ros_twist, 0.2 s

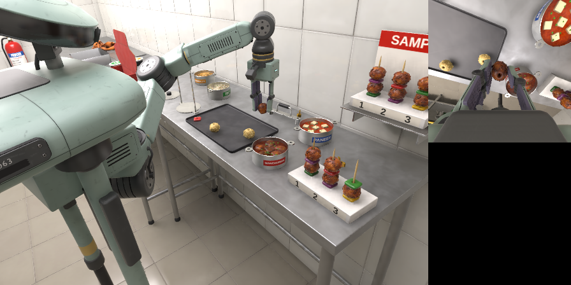R 695 -103 135, 0 1 -100, 5 -100 -1, 31. Base. Camera -48 -569 536, 62 59 -52, 64 -76 -10

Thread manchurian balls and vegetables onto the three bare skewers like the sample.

twist: {linear: {x: -0.113, y: -0.245, z: 0.063}, angular: {x: 0.04, y: -0.01, z: -0.33}}
gripper: {position: 0.030}
cmd_vel: {linear: {x: 0.000, y: 0.000}, angular: {z: 0.00}}
